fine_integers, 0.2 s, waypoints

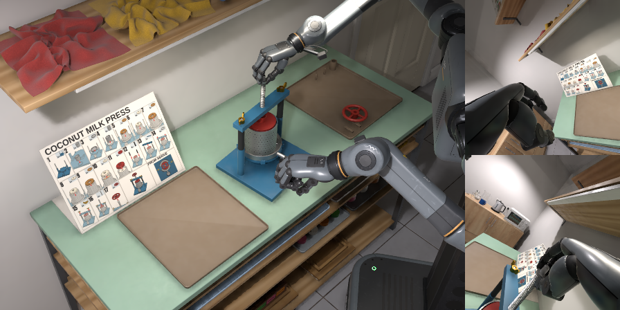R 637 -115 1140, 37 29 -88, 71 53 47, 12, tips 15 33 122, 25 63 124, 6 59 123, -13 40 61. L 489 397 1232, 34 0 -94, -94 0 -34, 24, tips 17 -18 124, 26 -74 125, 6 -44 75, -13 -40 66. Base. Camera 429 1316 2236, 15 -69 -70, -98 -21 0
63699,-11539,113974,12765,25610,6507,1214,1532,3257,12239,2500,6326,12399,560,5915,12318,-1320,4004,6129,48935,39724,123233,-20293,20380,-3542,2399,1666,-1841,12362,2598,-7387,12485,560,-4393,7493,-1313,-4041,6639,0,0,0

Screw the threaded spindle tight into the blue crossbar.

63754,-11210,114300,16697,22429,5726,0,2128,5904,11188,2399,4919,11899,560,4865,11815,-1318,4004,5925,48920,39877,123169,-20300,20383,-3563,2445,1676,-1780,12360,2538,-7350,12479,560,-4393,7504,-1319,-4040,6648,-8,1,-3
